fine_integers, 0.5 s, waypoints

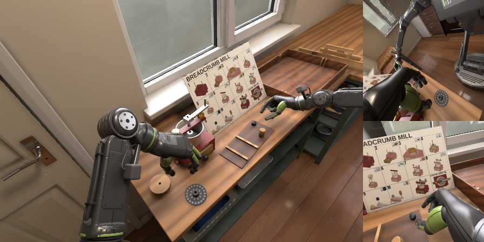R 553 -438 60, 36 62 -70, 86 -50 0, 19, tips 15 23 124, 15 70 125, 6 44 74, -10 40 66, -21 39 60. L 498 62 226, 1 0 -100, 46 89 0, 39, tips 14 -20 125, 24 -73 126, 6 -74 125, -10 -40 66, -21 -39 59. Base. Camera 236 195 682, 62 -38 -69, -62 -77 -13
55322,-43782,5994,-22437,-12882,-9397,1898,1465,2285,12445,1507,6998,12509,617,4370,7431,-967,4027,6581,-2129,3936,5985,49762,6211,22595,7354,30445,-24,3857,1442,-2000,12479,2410,-7343,12572,606,-7370,12527,-969,-4004,6582,-2134,-3887,5917,0,0,0

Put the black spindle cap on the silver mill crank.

57498,-40439,1969,-22439,-12886,-9401,1895,1459,2308,12431,1482,7017,12506,609,4320,7416,-970,4061,6586,-2107,3895,5962,49760,6209,22602,7354,30439,-27,3889,1459,-2010,12481,2415,-7393,12548,630,-7421,12533,-979,-4034,6578,-2129,-3898,5849,9,-7,1
